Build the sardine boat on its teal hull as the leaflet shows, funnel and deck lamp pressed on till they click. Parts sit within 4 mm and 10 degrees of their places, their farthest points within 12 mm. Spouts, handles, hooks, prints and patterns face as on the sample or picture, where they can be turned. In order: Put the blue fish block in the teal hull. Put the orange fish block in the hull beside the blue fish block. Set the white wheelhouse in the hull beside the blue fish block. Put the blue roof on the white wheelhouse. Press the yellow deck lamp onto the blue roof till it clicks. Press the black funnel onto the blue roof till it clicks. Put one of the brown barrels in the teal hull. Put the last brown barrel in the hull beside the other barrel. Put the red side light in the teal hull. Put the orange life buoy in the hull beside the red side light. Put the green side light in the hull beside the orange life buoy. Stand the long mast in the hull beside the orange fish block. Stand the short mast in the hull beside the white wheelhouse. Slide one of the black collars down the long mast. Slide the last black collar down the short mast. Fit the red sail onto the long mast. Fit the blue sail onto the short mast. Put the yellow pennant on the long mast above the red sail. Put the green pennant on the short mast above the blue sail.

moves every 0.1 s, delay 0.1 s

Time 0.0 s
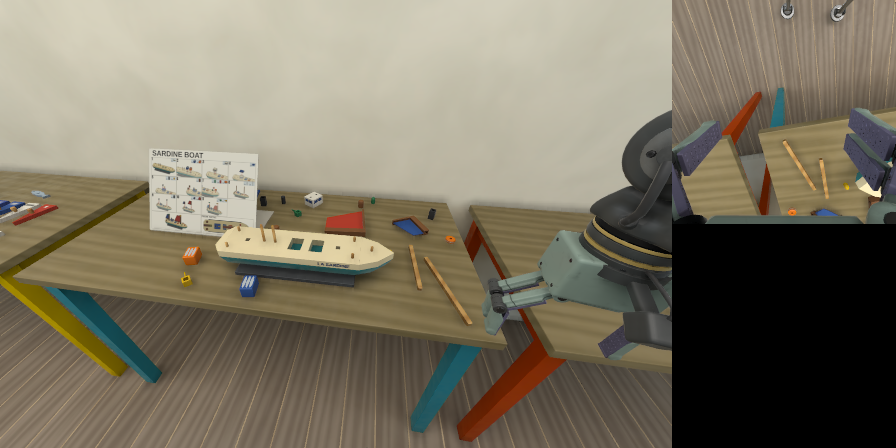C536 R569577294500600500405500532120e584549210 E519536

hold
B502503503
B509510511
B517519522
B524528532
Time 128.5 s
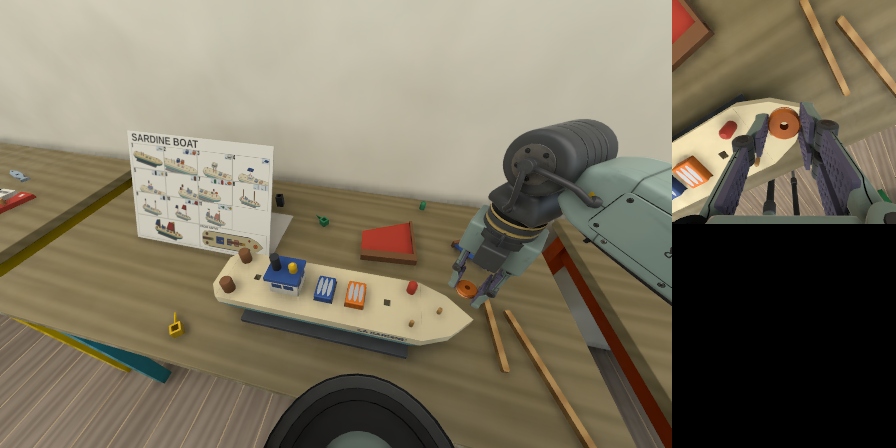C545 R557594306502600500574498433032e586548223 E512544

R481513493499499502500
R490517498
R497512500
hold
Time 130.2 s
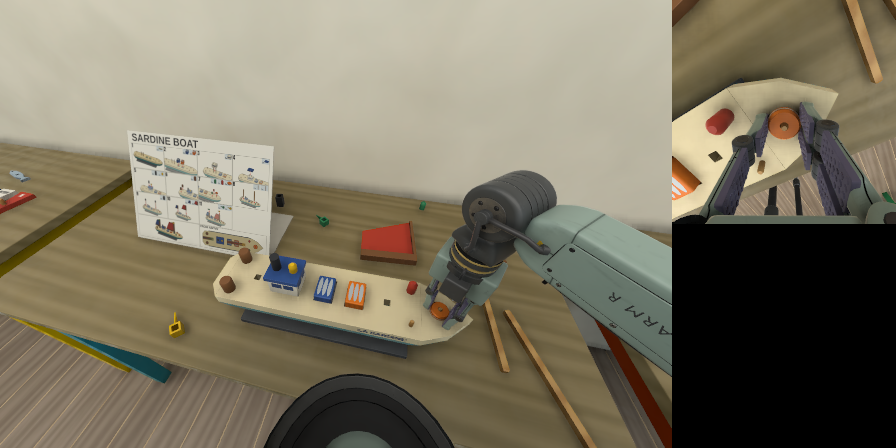C545 R550607303500600500575500434032e588552222 E512544

hold
hold
hold
hold
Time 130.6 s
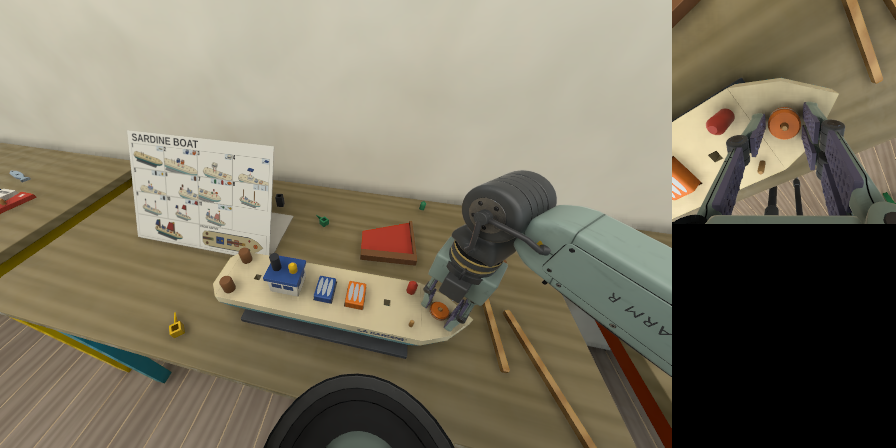C545 R550607304500600500575500434043e588552221 E512544

hold
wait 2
R500490500
R501480502500501500500
R503477512500503500500
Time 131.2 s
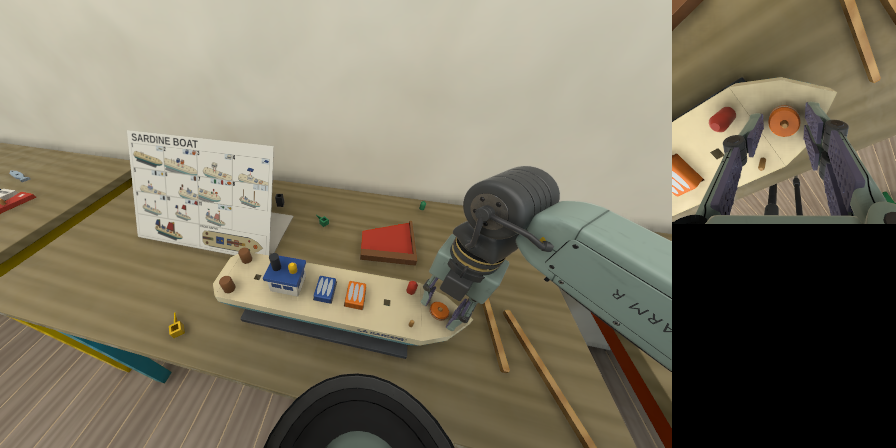C545 R550604303500600500575500434044e587551221 E512544

R505481524500506500497
R509488540500510500500
R512493552500514500496e506491549
R514497559500518500500e508503557
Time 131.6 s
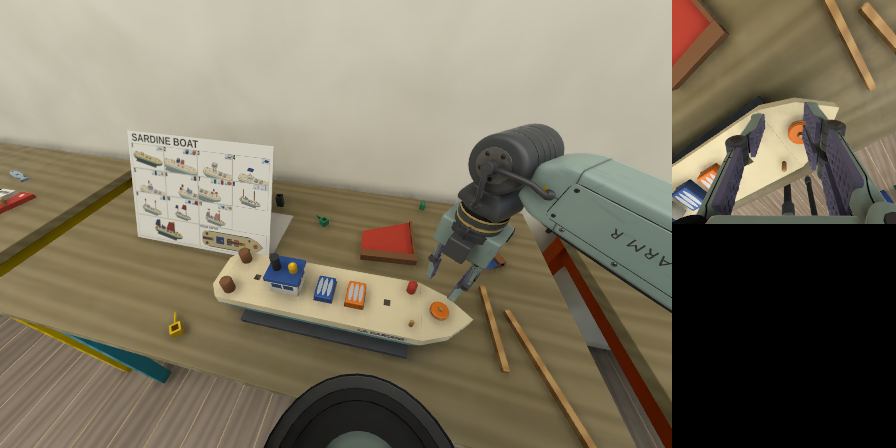C545 R553597316500600500567500426040e587545230 E512544

R514501561500521500500e508513559
R514504562501523500500e501507556
R513506562501525499497e495499552
R514506560501525499500
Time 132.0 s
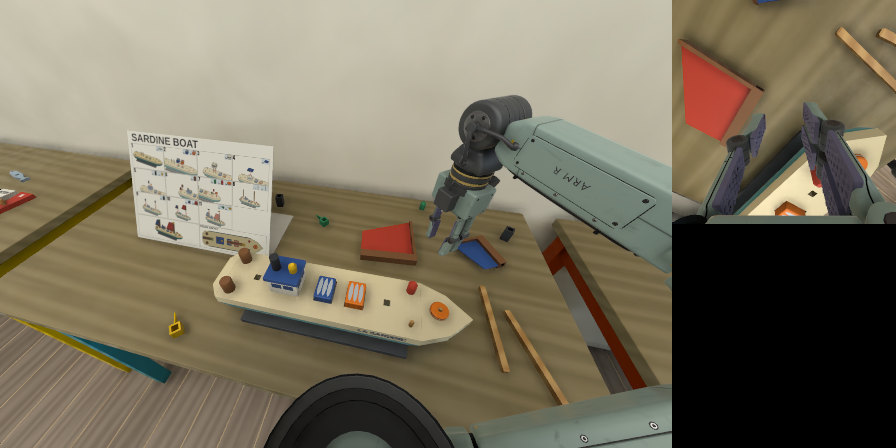C545 R558598342499600499541499409038e589547255 E512544

R514506561501525499500
R514506561501526499500
R514507562501526499500
R514508562501525499500
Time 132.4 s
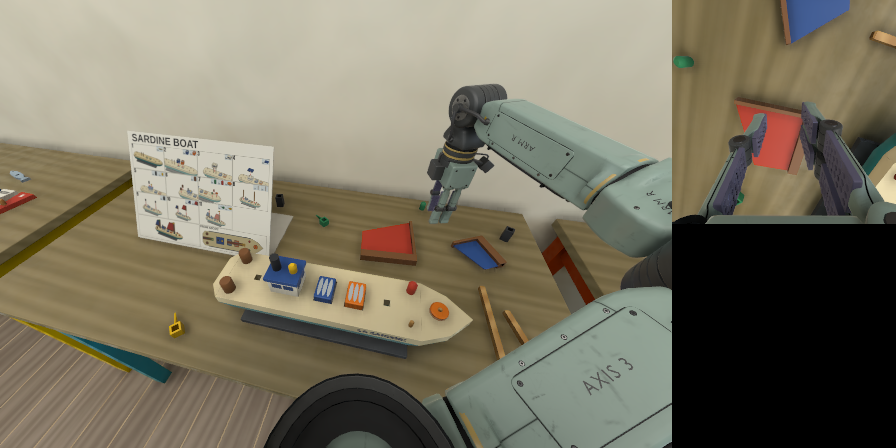C545 R564600371499600499500499400036e581547283 E512544

R514510561501523499500
R514513560501520499500
R514515557502518499500
R511519548502514499500
